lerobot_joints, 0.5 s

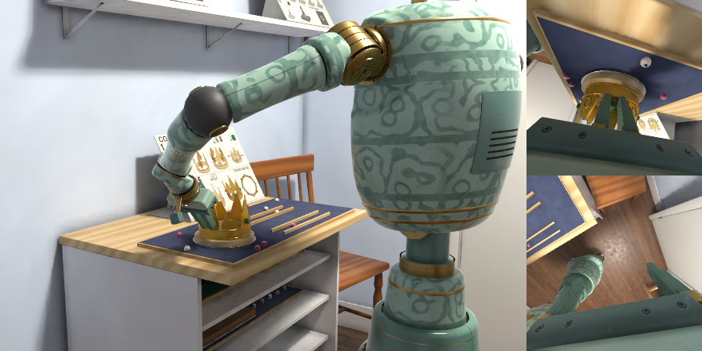R joints 49 86 -24 115 149 -139 82, 351 -446 371, 0 0 -100, 0 -100 0, 110. L joints 45 66 -72 88 130 -49 -66, 441 316 79, 21 -62 -76, 95 32 0, 14. Torso joints 372. Base. Camera -686 1143 438, 73 -66 -17, -67 -74 0
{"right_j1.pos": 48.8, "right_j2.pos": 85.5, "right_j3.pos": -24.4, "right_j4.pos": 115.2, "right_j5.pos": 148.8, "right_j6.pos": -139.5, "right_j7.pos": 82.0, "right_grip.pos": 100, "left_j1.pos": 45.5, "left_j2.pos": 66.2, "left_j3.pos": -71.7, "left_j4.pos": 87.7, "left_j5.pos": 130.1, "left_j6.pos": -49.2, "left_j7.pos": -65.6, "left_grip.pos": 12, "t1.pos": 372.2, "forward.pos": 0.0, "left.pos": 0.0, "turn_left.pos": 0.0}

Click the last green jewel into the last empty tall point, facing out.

{"right_j1.pos": 48.8, "right_j2.pos": 85.6, "right_j3.pos": -24.4, "right_j4.pos": 115.2, "right_j5.pos": 148.9, "right_j6.pos": -139.5, "right_j7.pos": 82.1, "right_grip.pos": 100, "left_j1.pos": 44.9, "left_j2.pos": 66.9, "left_j3.pos": -71.2, "left_j4.pos": 87.0, "left_j5.pos": 131.3, "left_j6.pos": -50.3, "left_j7.pos": -66.6, "left_grip.pos": 0, "t1.pos": 372.3, "forward.pos": 0.0, "left.pos": -0.1, "turn_left.pos": 0.0}
